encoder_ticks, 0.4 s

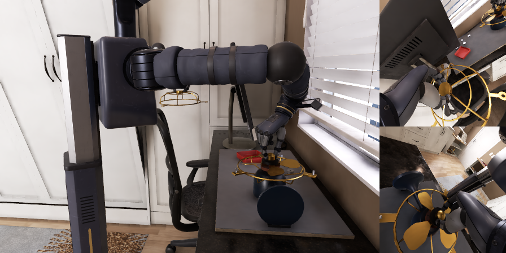R joints 96 48 -111 90 117 -100 -141, 465 -289 159, 0 1 -100, -100 0 0, 11, tips 15 29 124, 15 65 125, 7 45 63, -10 43 56, -22 42 51. L joints 91 98 -71 134 98 -67 9, 405 322 326, 0 0 -100, -87 49 1, 33, tips 15 -24 124, 23 -71 126, 7 -72 125, -10 -43 56, -22 -42 51. Torso joints 707. Base. Camera -117 -932 454, 41 89 -23, 91 -42 -2
3135,2592,783,3076,3382,908,448,11,15,29,124,15,65,125,7,45,63,-10,43,56,-22,42,51,3078,3167,1245,3577,3162,1290,2146,33,15,-24,124,23,-71,126,7,-72,125,-10,-43,56,-22,-42,51,707,0,0,2048

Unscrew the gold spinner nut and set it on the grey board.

3149,2551,766,3148,3245,850,244,0,16,51,117,18,44,118,7,44,63,-10,44,55,-22,42,51,3079,3167,1246,3578,3163,1288,2147,18,16,-43,119,24,-62,124,5,-63,122,-10,-43,56,-21,-42,51,707,0,0,2048
